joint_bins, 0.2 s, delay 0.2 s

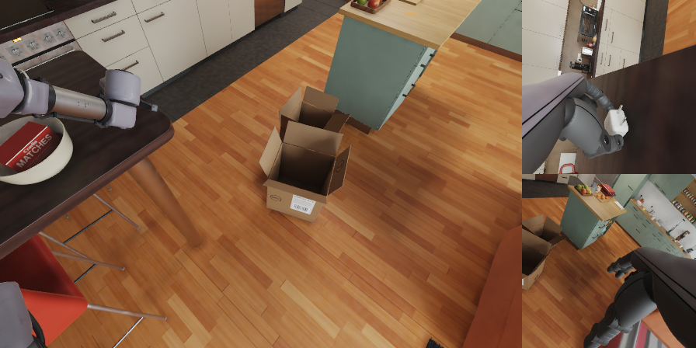R joints 83 30 65 -157 114 167, 619 -401 334, 0 0 -100, 100 0 0, 96, tips 15 -12 123, 26 105 124, 5 106 125, -16 106 122, -40 102 103. L joints -53 126 87 53 -53 84, 496 709 24, -33 49 -80, -75 -65 -9, 20, tips 15 -21 124, 22 -68 125, 5 -44 67, -12 -41 59, -27 -38 55. Torso joints 661. Base. Camera 220 34 550, 47 26 -84, 49 -87 0

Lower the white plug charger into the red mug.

128 128 128 128 128 128 255 128 128 128 128 128 128 128 128 128 128 128 128 128 128 128 129 130 118 156 134 130 12 128 128 128 128 128 128 128 128 128 128 128 128 128 128 128 128 128 128 128
